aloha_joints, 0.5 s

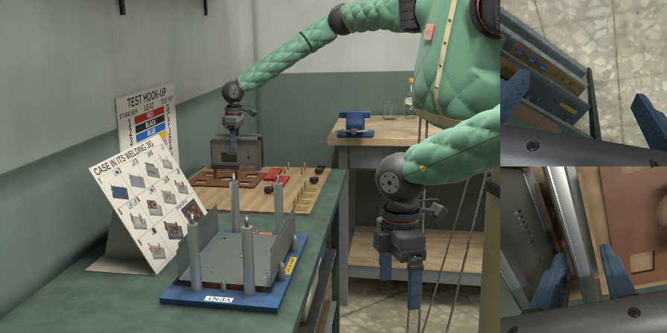R joints 86 88 -117 85 93 -59 21, 556 -847 115, 0 0 -100, 41 91 0, 36. L joints 84 83 -124 128 62 -61 53, 453 454 103, 0 0 -100, 0 100 0, 110. Torso joints 913. Base. Camera 871 1358 583, -16 -96 -24, -98 18 -4
[1.468, 1.451, -2.157, 2.241, 1.085, -1.057, 0.924, 1.00, 1.499, 1.533, -2.039, 1.484, 1.618, -1.024, 0.365, 0.32, 0.913, 0.000, 0.000, 0.000]

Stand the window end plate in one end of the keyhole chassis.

[1.468, 1.450, -2.157, 2.240, 1.086, -1.058, 0.924, 1.00, 1.498, 1.532, -2.038, 1.482, 1.622, -1.027, 0.363, 0.04, 0.913, 0.000, 0.000, 0.000]
